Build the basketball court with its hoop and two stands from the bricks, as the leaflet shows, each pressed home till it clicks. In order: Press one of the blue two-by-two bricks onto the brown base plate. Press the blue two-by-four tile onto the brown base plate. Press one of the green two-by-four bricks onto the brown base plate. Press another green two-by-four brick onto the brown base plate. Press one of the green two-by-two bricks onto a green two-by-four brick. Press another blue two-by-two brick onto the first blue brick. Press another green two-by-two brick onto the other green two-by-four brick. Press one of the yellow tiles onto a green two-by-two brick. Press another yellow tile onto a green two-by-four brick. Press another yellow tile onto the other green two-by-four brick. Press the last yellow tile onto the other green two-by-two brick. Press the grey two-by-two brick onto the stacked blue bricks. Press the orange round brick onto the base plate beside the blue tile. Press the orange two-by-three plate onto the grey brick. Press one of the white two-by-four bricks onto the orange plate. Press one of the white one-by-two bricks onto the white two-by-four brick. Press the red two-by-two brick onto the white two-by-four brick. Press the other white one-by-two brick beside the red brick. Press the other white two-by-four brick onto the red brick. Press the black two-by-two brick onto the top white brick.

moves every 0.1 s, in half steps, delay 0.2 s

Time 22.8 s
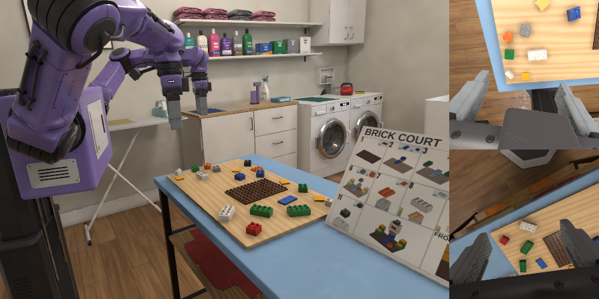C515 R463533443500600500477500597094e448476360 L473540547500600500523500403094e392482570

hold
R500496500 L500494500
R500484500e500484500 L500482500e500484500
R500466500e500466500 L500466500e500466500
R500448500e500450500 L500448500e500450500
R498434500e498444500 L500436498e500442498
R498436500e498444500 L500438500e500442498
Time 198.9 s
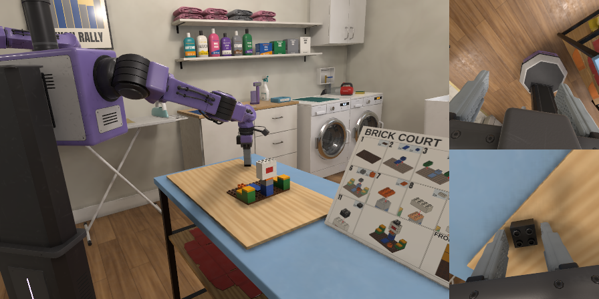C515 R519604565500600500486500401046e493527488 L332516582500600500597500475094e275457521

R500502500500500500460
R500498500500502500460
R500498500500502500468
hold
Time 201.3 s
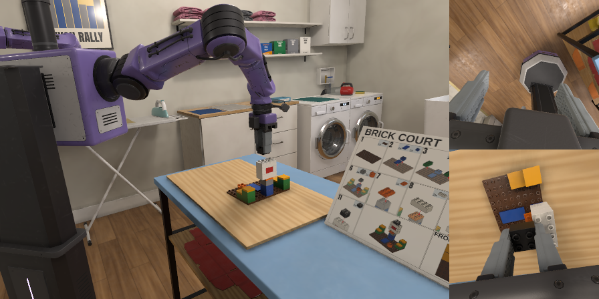C515 R529568485500600501553500415031e498477416 L332516582500600500597500475094e275457521

hold
hold
hold
hold
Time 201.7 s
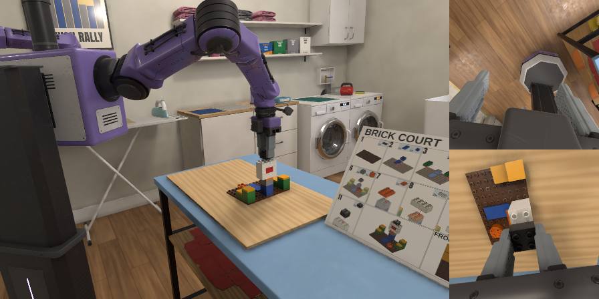C515 R530570481499600500554500416031e496476414 L332516582500600500597500475094e275457521

hold
hold
R500508504
R500512504
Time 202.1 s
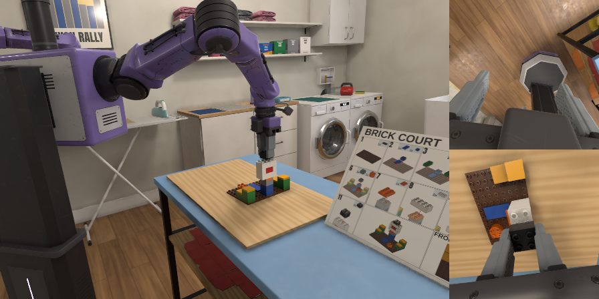C515 R529570481500600500554500416031e496476414 L332516582500600500597500475094e275457521

R498512502500498500500
R496506498
R500502496
hold
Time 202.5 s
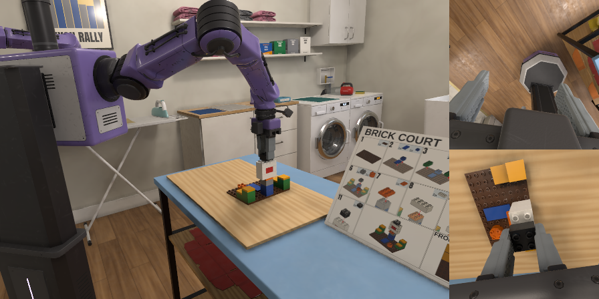C515 R529572481500600500555500416031e497477415 L332516582500600500597500475094e275457521

R502500500
R502500504
R500504502
R500510500
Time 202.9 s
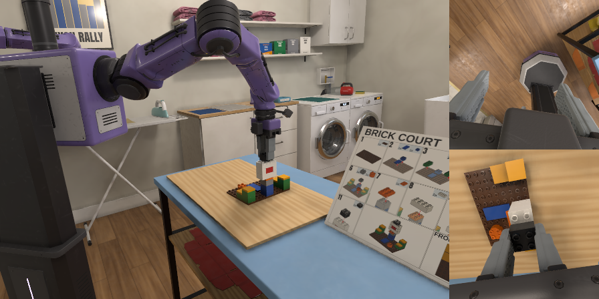C515 R529572481500600500555500416031e497477415 L332516582500600500597500475094e275457521

R500514498
R500518498
R500522498
R500522500
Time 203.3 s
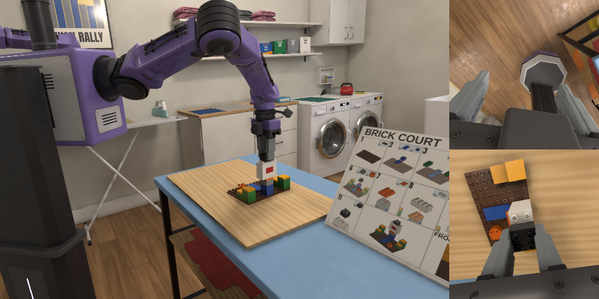C515 R529572481500600500555500416031e497477415 L332516582500600500597500475094e275457521

R500512500e500494502
R500502500
R500500500
hold
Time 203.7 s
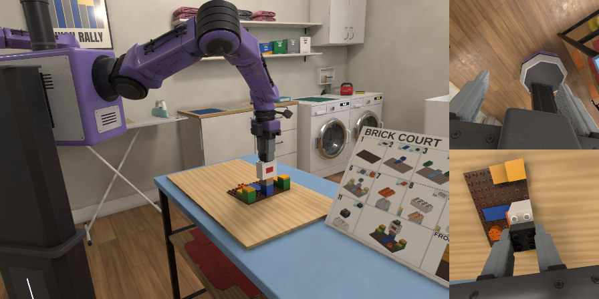C515 R529573481500600500555500416031e497477415 L332516582500600500597500475094e275457521

hold
hold
hold
hold
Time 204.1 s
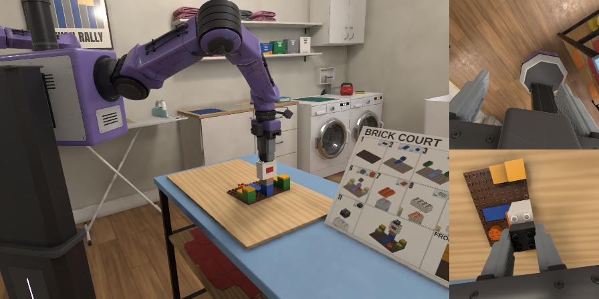C515 R529573481500600500555500416031e497477415 L332516582500600500597500475094e275457521

hold
R500500500500500500511
hold
hold
hold
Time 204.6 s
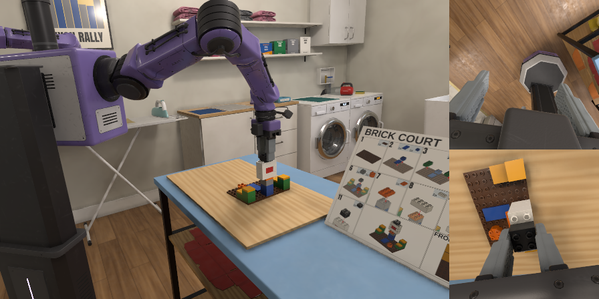C515 R529573481500600500555500416041e497477415 L332516582500600500597500475094e275457521

R500490500
R500474500
R500448496500500500540
R496422486500500500540
R487414459500500500539e451456458
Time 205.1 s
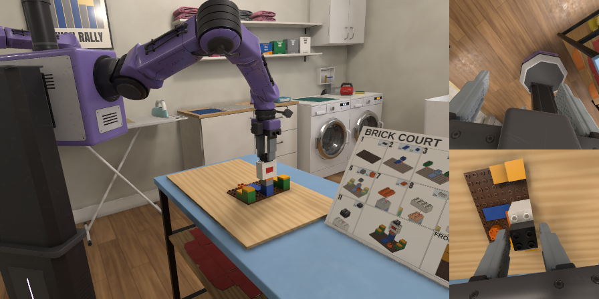C515 R530570481500600500555500416042e496475414 L332516582500600500597500475094e275457521

R479426422e426446440
R471452391e409448430
R467476373e401460429
R470492383e408472439
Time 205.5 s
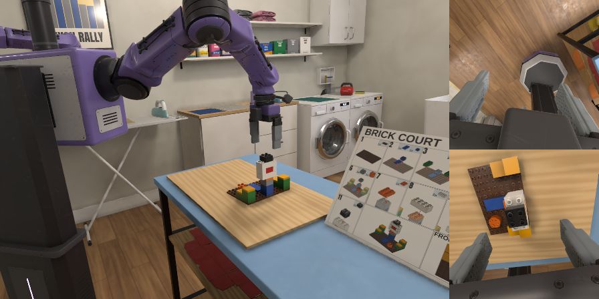C515 R527557473500600500555500416094e485468405 L332516583500600500597500475094e275457521

R477498406e428488452
R485502439e454502467
R492502471
hold
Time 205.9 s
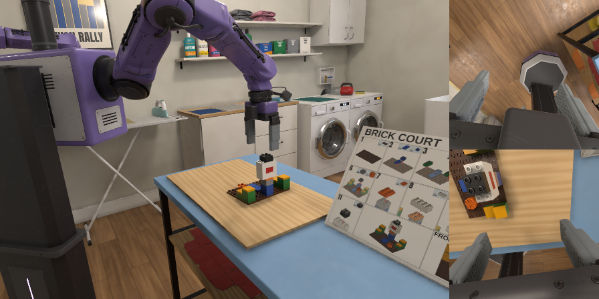C515 R522555454500600500555500416094e472465396 L332515582500600500597500475094e275457521

hold
hold
hold
hold
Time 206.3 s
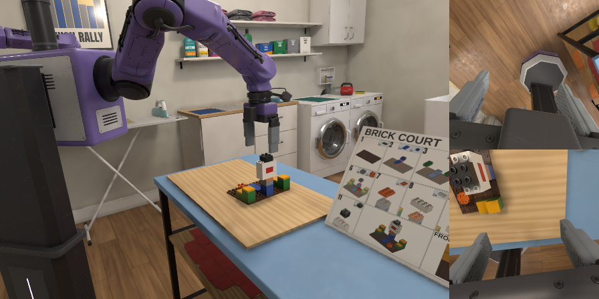C515 R522555452500600500555500416094e471465395 L332516582500600500597500475094e275457521

hold
hold
hold
hold
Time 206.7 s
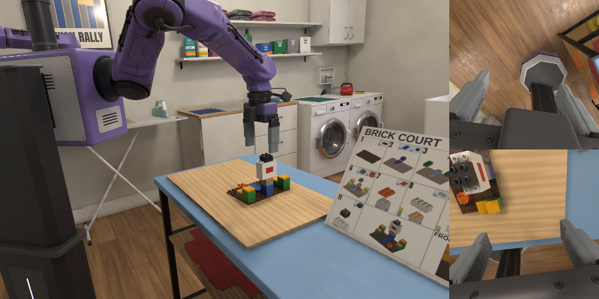C515 R522555452500600500555500416094e471465395 L332516582500600500597500475094e275457521

hold
hold
hold
hold
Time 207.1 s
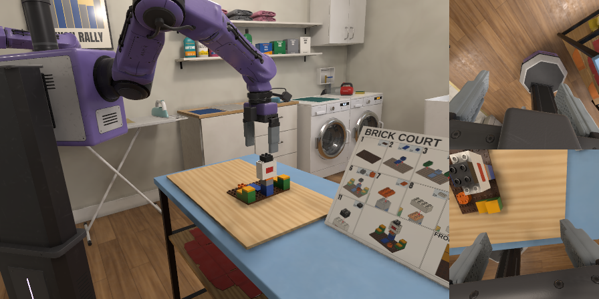C515 R522555452500600500555500416094e471465395 L332516582500600500597500475094e275457521

done
